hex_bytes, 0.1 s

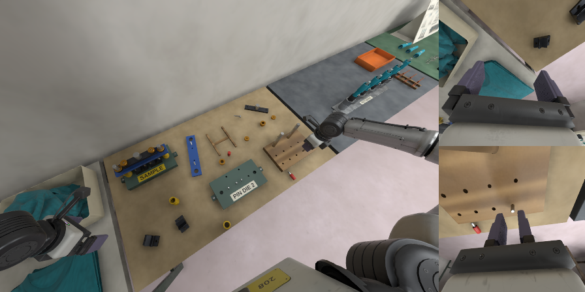R 428 619 323, 0 100 0, 86 0 50, 24. L -382 488 -27, 0 100 0, 90 0 -43, 94. Base. Head -24 62. Camera 700, 0 89 46, 100 0 0

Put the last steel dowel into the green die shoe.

80080780B800800800BFC800800800800800800000800800800800800
